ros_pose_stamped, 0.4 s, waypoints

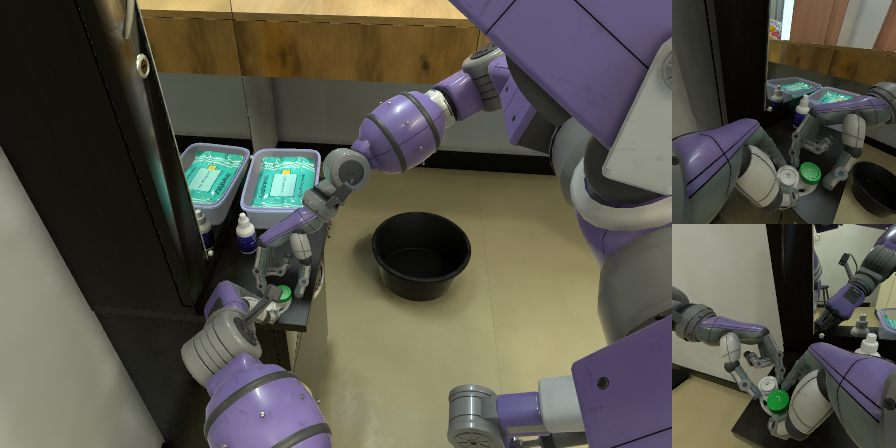R 484 -205 16, -7 64 -77, 99 11 0, 22, tips 15 21 125, 15 73 126, 6 43 74, -10 40 66. L 506 -167 14, -37 -53 -77, -82 57 0, 15, tips 15 -26 125, 15 -68 125, 7 -44 69, -10 -40 61. Camera 314 318 661, 11 -73 -68, -99 -13 -2
right_pose: {position: {x: 0.4844, y: -0.2052, z: 0.0159}, orientation: {x: -0.626, y: -0.701, z: -0.228, w: 0.254}}
right_gripper: {position: 0.0223}
right_thumb: {thumb_x: 0.0146, thumb_y: 0.0206, thumb_z: 0.1246}
right_index: {index_x: 0.0152, index_y: 0.0726, index_z: 0.1255}
right_middle: {middle_x: 0.0058, middle_y: 0.0433, middle_z: 0.0741}
right_ring: {ring_x: -0.0100, ring_y: 0.0401, ring_z: 0.0661}
left_pose: {position: {x: 0.5057, y: -0.1674, z: 0.0145}, orientation: {x: 0.435, y: -0.833, z: 0.158, w: 0.302}}
left_gripper: {position: 0.0149}
left_thumb: {thumb_x: 0.0153, thumb_y: -0.0259, thumb_z: 0.1245}
left_index: {index_x: 0.0149, index_y: -0.0675, index_z: 0.1254}
left_middle: {middle_x: 0.0067, middle_y: -0.0440, middle_z: 0.0686}
left_ring: {ring_x: -0.0098, ring_y: -0.0403, ring_z: 0.0610}

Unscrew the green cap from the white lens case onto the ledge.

right_pose: {position: {x: 0.4835, y: -0.2038, z: 0.0149}, orientation: {x: -0.692, y: -0.637, z: -0.251, w: 0.230}}
right_gripper: {position: 0.0229}
right_thumb: {thumb_x: 0.0146, thumb_y: 0.0211, thumb_z: 0.1246}
right_index: {index_x: 0.0150, index_y: 0.0723, index_z: 0.1255}
right_middle: {middle_x: 0.0057, middle_y: 0.0434, middle_z: 0.0743}
right_ring: {ring_x: -0.0100, ring_y: 0.0400, ring_z: 0.0654}
left_pose: {position: {x: 0.5057, y: -0.1672, z: 0.0143}, orientation: {x: 0.435, y: -0.833, z: 0.158, w: 0.302}}
left_gripper: {position: 0.0000}
left_thumb: {thumb_x: 0.0154, thumb_y: -0.0319, thumb_z: 0.1235}
left_index: {index_x: 0.0153, index_y: -0.0622, index_z: 0.1245}
left_middle: {middle_x: 0.0067, middle_y: -0.0440, middle_z: 0.0669}
left_ring: {ring_x: -0.0098, ring_y: -0.0413, ring_z: 0.0600}
